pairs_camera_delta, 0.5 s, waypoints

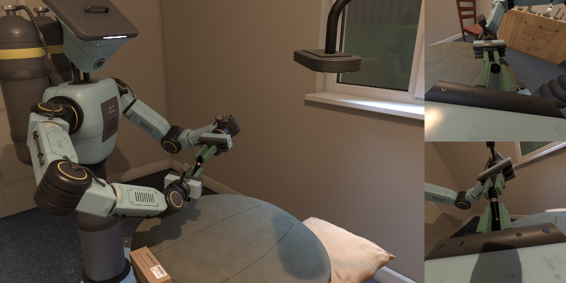R -54 97 1140, 33 -36 87, 94 20 -28, 17. L -36 54 1167, -47 53 -70, -85 -7 52, 20. Camera 610, -3 -95 -32

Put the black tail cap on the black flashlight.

R: position x=+0 y=-1 z=+0 rotation rx=+0.4 ry=-0.1 rz=+0.0 grip=-17 | L: position x=+1 y=+1 z=-1 rotation rx=-5.2 ry=+15.8 rz=-7.0 grip=+19
